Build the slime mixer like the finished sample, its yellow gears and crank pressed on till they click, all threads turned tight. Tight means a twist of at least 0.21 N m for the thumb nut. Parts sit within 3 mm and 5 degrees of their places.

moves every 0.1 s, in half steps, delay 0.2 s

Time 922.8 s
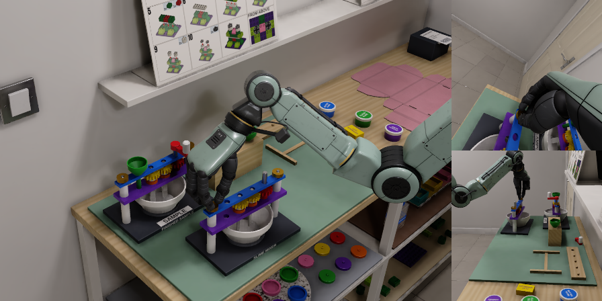C535 R498706501499600500407499462006t520543649i531569650m508568649r487548580e598693503

R502512499499582498500m500505503
R502512499499584498500
R502512499501584497500
R500512500502582499500
R500512500502584499500
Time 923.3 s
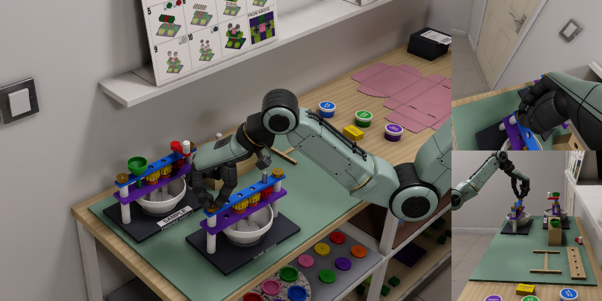C535 R498706501499600500407499537005t520544648i531568650m508568649r487548580e600694493

R500512500499588498500m500505504
R500510500499578498500i500500499
R500504500500546500500m501506504
R502498499500504500500
R503500501500460500500
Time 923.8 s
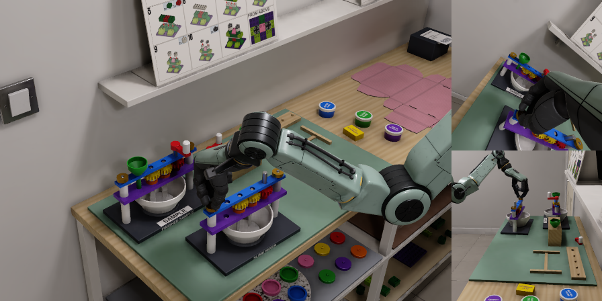C535 R497706500500600500455500589005t520544648i531568650m508568649r487548580e590688486

R502502503500428500500i500500501
R502502503499418503500
R500502504499418503500
R499502506498418501500m500505502
R498502504498420501500
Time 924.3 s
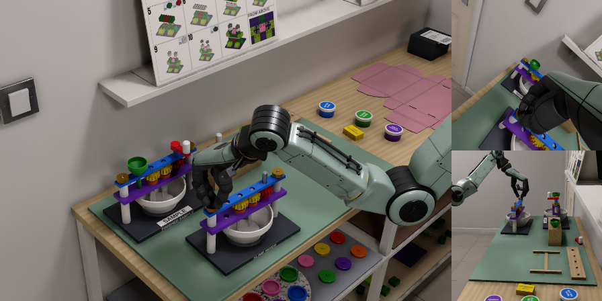C535 R498706500501600501417500556006t520544648i531569650m508569651r487548580e599694492

R499502503498420501500
R499502503498420501500m500504501
R499502503497420502500t500499501
R499502503498420501500
R498502504498418501500m500502501
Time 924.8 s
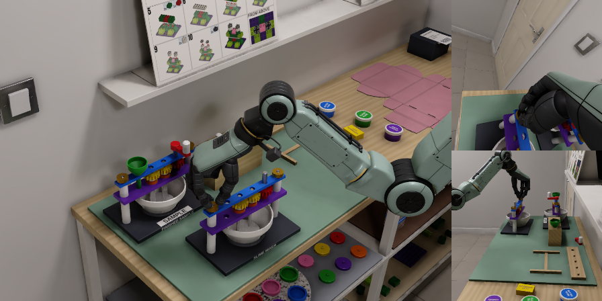C535 R498706501501600501402501483006t520544648i531568650m508570651r487548580e598693502

R497502502497416499500
R498504501497424499500
R498510501500454500500m501501500
R500514500500494500500i500501499
R502516499499540498500
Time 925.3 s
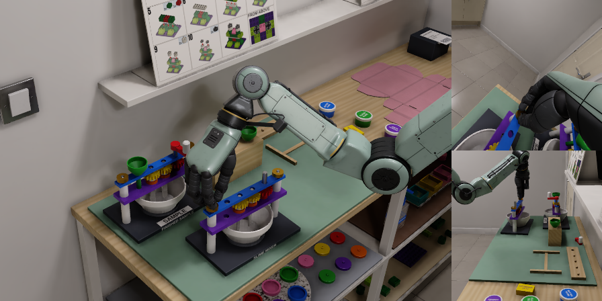C535 R498706502499600500438500421007t520543649i531568650m508570650r487548580e587685510

R504514500501572497500
R504514500501584497500m500501501
R502514499502586499500
R502514499502584499500i501503501
R504512500501582497500t500502499i500503501
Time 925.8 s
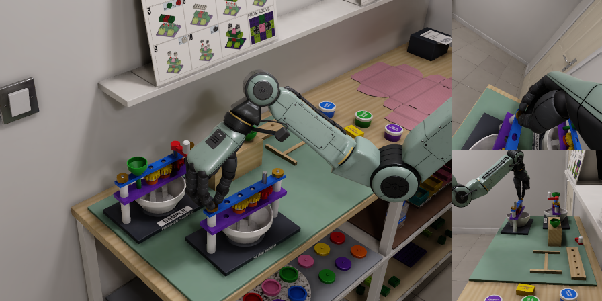C535 R498706501499600499409499459007t520543649i530568649m509570649r487548580e598693503

R502512499501584497500t500506498i500501501m499499500r500500498
R502514499501584497500t501509497i500499500m499496499r500500496
R502514499502582499500t501509497
R502514499502582499500t501505499m500498499r500500496
R500514500501584497500t501505499r500500497
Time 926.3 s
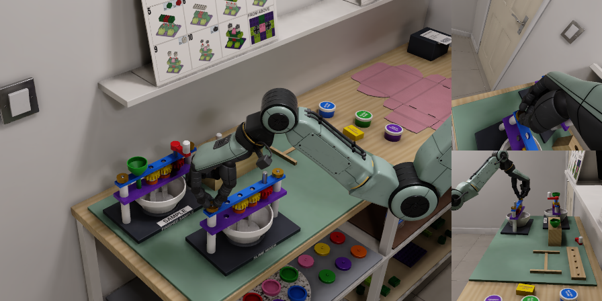C535 R498706501500600500406500534001t519548647i530567649m508568649r487549577e600694494

R500514500501588497500t501502500i499500500r500500497
R500514500502582499500m500501500r500501497
R500512500502552499500
R501512502502520499500t501501499
hold
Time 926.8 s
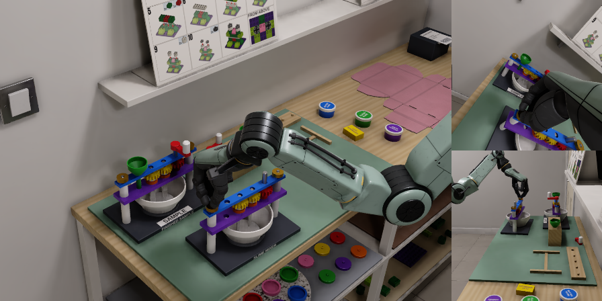C535 R497706500499600500454500589000t519550647i530568649m508568648r487549572e591688486

hold
R503506501m500499500
R503500501501496497500t501503499i500499500r500501499
R502500503499466498500t501503500i500498500m500498500r500501498
R502500503500432500500t501503499
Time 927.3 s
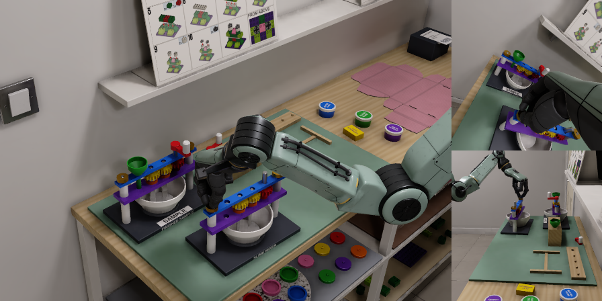C535 R497706500500600500456500590000t520550646i530569649m508568648r487550571e590688486

R504500502501420502500r499501498
R504500502499450503500t499491502i501501501m500502501r500497509
R500500500498484501500t499491503i501502501r500497509
Rr500498508
Rm500501501r500501503
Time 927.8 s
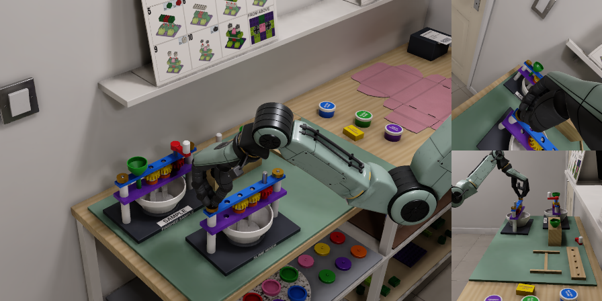C535 R498706501500600500420500560000t520549647i530567649m508567649r487548574e598693491

hold
R500500500500500500500
hold
Ri501502501
hold
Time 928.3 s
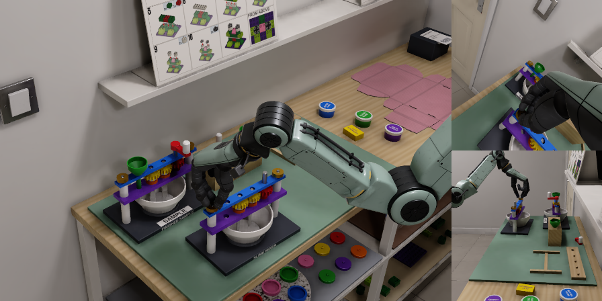C535 R498706501501600500419500559006t519544649i531568650m508569650r487549579e598693491

hold
R499498503i500502501
R500494504498494501500
R500496504498466501500i499500500
R500498504500436500500i499498499
R502498503500420500500
R501500502498416501500
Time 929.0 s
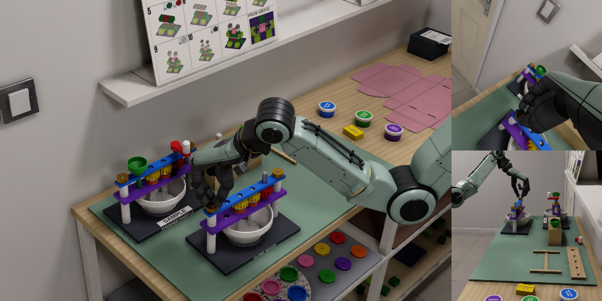C535 R498705501501600500410501544007t519544649i531570651m508569650r487549579e600694494

R499502503498418501500
R499500503498418501500
R499498503498418501500
R498498504498416501500
R498500504499414498500
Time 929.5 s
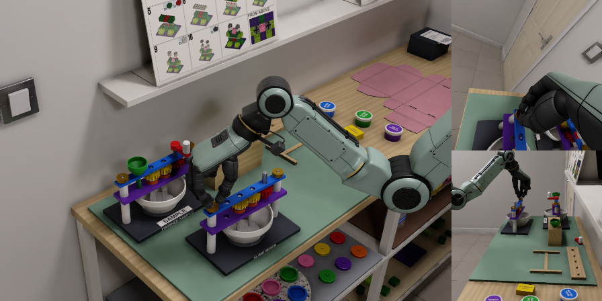C535 R498705501500600501405500468006t519544649i530568650m508569650r487549579e596692504

R498502501499422498500
R498506501498454501500
R500508500498494501500
R503506501499538498500
R503506501499572498500i501501500
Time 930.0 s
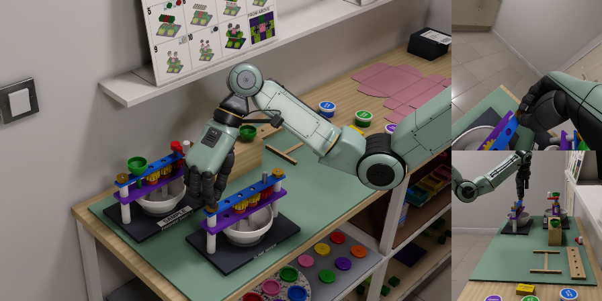C535 R497706502500600500439500420006t519544649i530568650m508569650r487549579e588685510

R502506499500584500500
R501506497502584499500
R499506498502584499500i500502501
R500506500500584500500
R500506500500582500500i500503501m501500500
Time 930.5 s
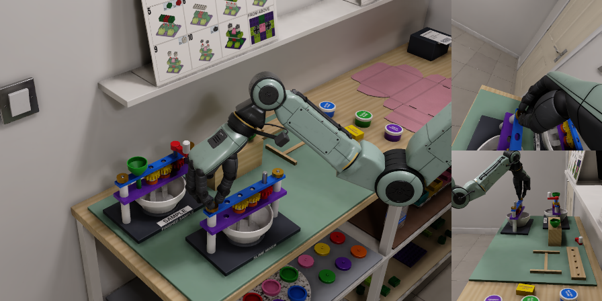C535 R498706501500600499403500474005t519544649i531567649m508569650r487549579e599693502

R500506500502582499500i500504501
R499506498502582499500
R499506498502582499500
R499506498502584499500i501504502
R497506499502586499500m500501501
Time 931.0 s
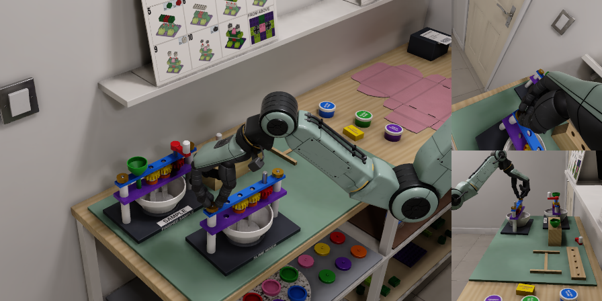C535 R498706501500600499412500548005t519544649i530567649m509568649r487549579e599694492

R498504501502582499500i501505502
R498500501502552499500m499501501
R498494501502514499500i501506502
R501494502502468499500i501506501m499500500
R502496503500432500500i500499500
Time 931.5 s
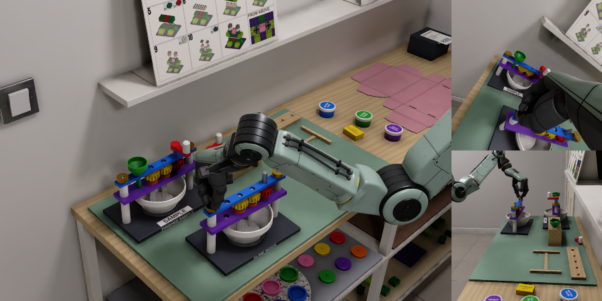C535 R497706501500600500456500590007t519544649i531569651m508569650r487549579e590688486

R504498502500418500500i500497499
R502498503498418501500m501500500
R501500502498418501500i500498499
R499500503498418501500
R499500503498420501500
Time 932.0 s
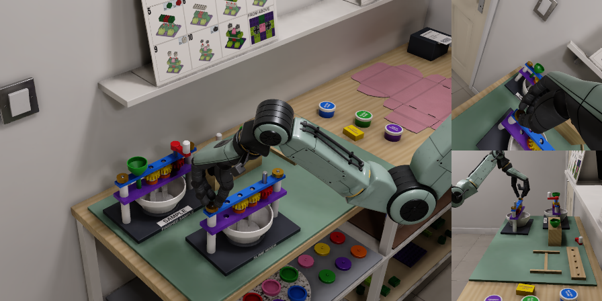C535 R498705501501600500411501546007t519544649i531569650m508569650r487549579e600694494

R500500504498420501500
R500500504498420501500
R499498503498420501500
R498498501498418501500
R498500501497416499500
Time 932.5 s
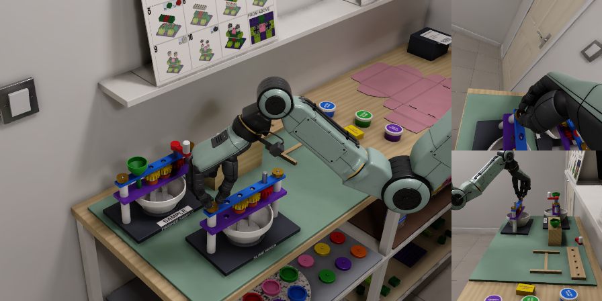C535 R498706502500600501404501471006t519544649i531569650m509569650r487549579e597692504

R499500503497418499500
R499504503498446501500
R498508501500484500500
R502508499499530498500
R502508499499568498500
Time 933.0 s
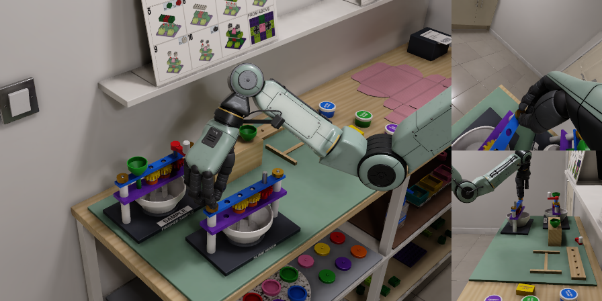C535 R497706502499600500440500420006t519544649i531568650m509569650r487549579e587685510

R502506499500584500500
R502506499502584499500m499499500
R500506500502584499500i500502501
R500506500500584500500
R500506500500582500500
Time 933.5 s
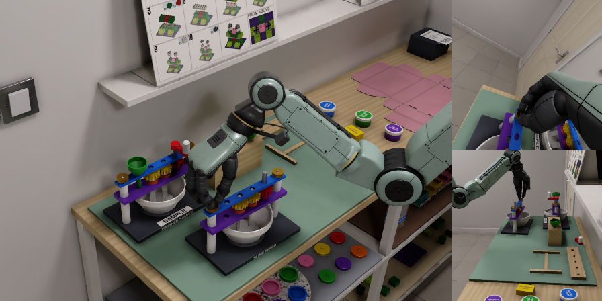C535 R498706501500600500404500471006t519544649i531567650m508569650r487549579e599693502

R500506500502582499500i500503501
R500508500502582499500
R499508498502582499500i500504501
R500508500502584499500m501500500
R498508501502586499500
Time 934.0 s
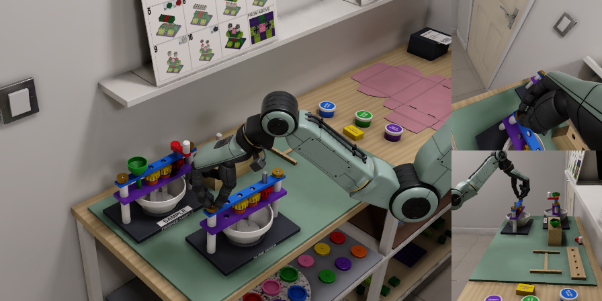C535 R498706501499600499411500545005t519544649i530567650m508568650r487549579e599694493

R498506501501586497500i501505501
R500506500501560497500
R502506499i501500500
R503506498500506500500i500498500
Ri500497499
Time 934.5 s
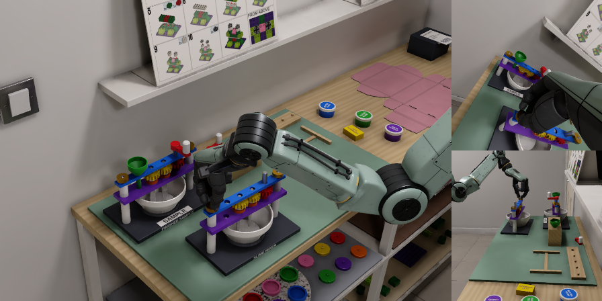C535 R497706501500600500457500590008t519544649i531572651m509569650r487549579e590688486

Rm499499500
hold
R504502500
R504496500499498498500m499498500
R503494501500472500500
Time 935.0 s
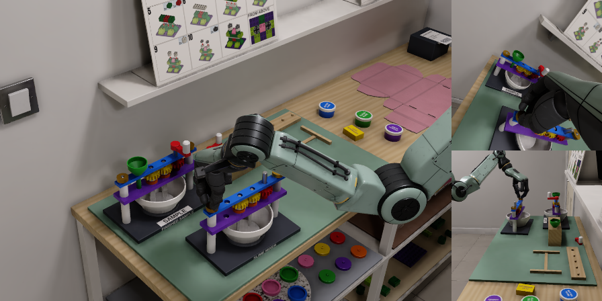C535 R497706501499600500457500590006t519544649i531568650m508570650r487549579e590688486

R501496502500436500500
R501498502498418501500m501501500
R502498503498418501500
R502498503498420501500
R501500502498420501500
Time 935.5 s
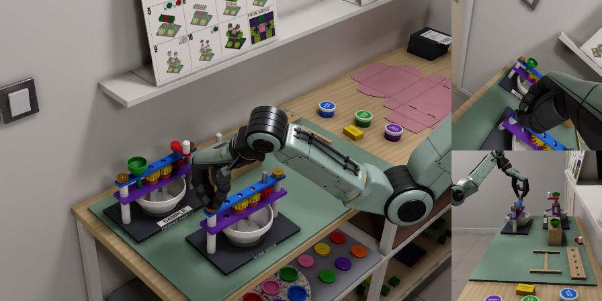C535 R498706501501600500421500561006t519544649i531568650m508568650r487549579e598693492

R499500503499420503500
R499500503498420501500
R499500503498420501500
R499498503498420501500
R498498504497418499500
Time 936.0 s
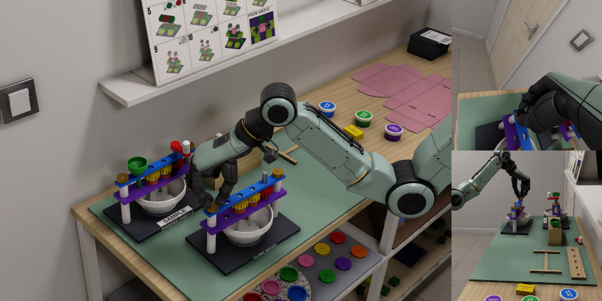C535 R498706501500600501401501489006t519544649i531568650m508569650r487549579e599694501

R498500504497416499500
R498500504498416501500
R498504501500440500500
R500510500499476498500
R502510499499520498500
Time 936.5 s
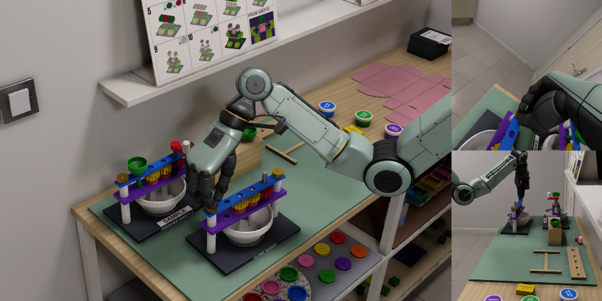C535 R498706502499600500436500424006t519544649i531568650m508569650r487549579e588686510

R503510501499562498500i500501501
R503510501499582498500
R502510499502586499500
R501510502502584499500i500503501m499498500
R501510502501582497500m499497500
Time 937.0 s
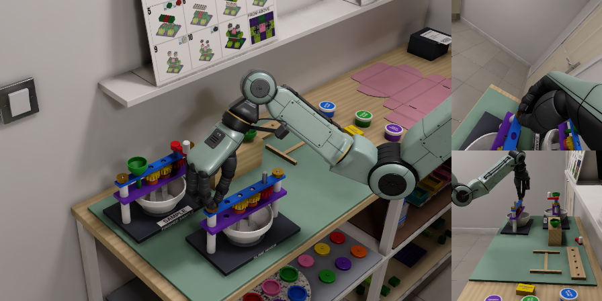C535 R498706501500600499411499454006t519544649i531567649m509571650r487549579e597692504

R502510503501584497500
R502510503502584499500i500500499m499496500
R503512505502584499500i500499500
R505512504501584497500m499494499
R505512504501584497500
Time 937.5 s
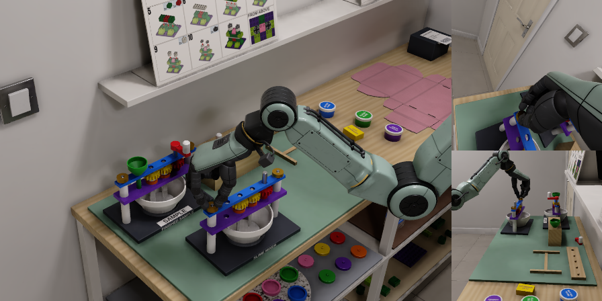C535 R497706500499600500404499528008t519544649i531569650m508572651r487549579e600695495

R502506499502584499500m500494498
R501506497501588497500i500501500m500494497
R498502497502566499500t501499500
R498494497502530499500
R501490497500486500500t502499500
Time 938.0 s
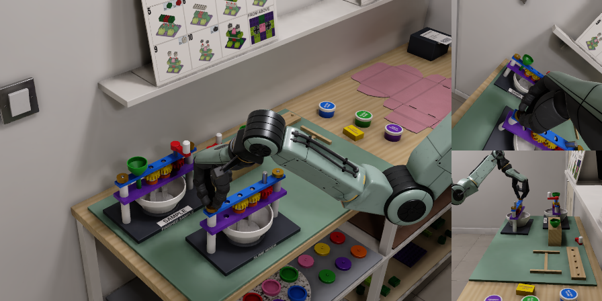C535 R498707501500600499451500587005t518545648i531568650m508570651r487549579e591689487

R501492497500444500500m500494497
R501496497500420500500
R499496498499416503500m500494496
R499496498499418503500m500497498
R501500502498420501500m500503501
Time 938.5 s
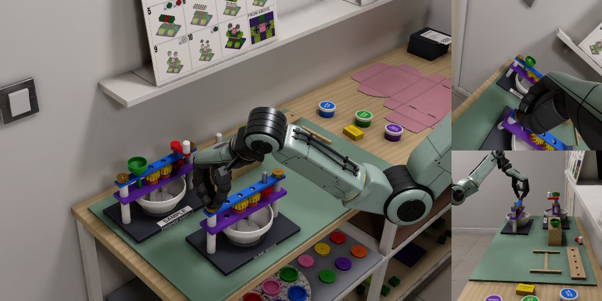C535 R498706501501600500423501563005t520543648i531569650m508565649r487549579e598693492

R500500504498420501500m500505502
R500500504498420501500m500504502
R500500504498420501500
R499500503498420501500
R498498501497420499500
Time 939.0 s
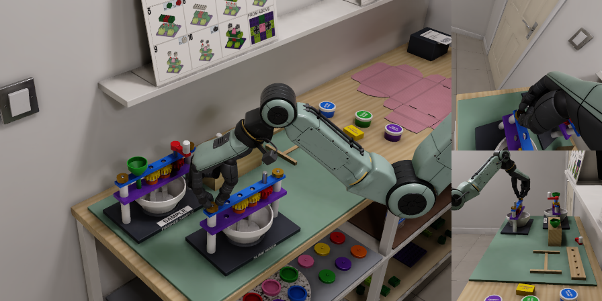C535 R498706501500600501400500492006t520543648i531569650m508568649r487549579e599694501

R498498504497418499500
R498498504497416499500
R499504503497434499500
R499510503499468498500
R500510500500510500500
